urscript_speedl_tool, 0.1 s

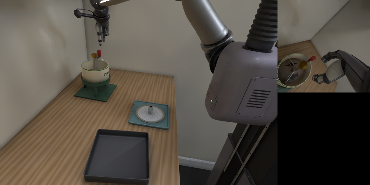R -156 230 807, 0 100 0, -5 0 100, 49, tips 13 9 105, 20 69 105, 5 71 105, -9 34 56. Base. Camera 1359, 4 52 85, 100 -7 0

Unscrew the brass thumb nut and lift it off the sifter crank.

speedl(in_tool([0.063, -0.018, 0.085, 0.02, 0.00, 0.98]), a=5)
rq_move(121)
set_thumb([0.000, 0.015, -0.001])
set_index([0.000, -0.014, 0.001])
set_middle([0.000, -0.041, 0.000])
set_ring([0.000, 0.000, 0.000])
set_base([0.000, 0.000, 0.00])
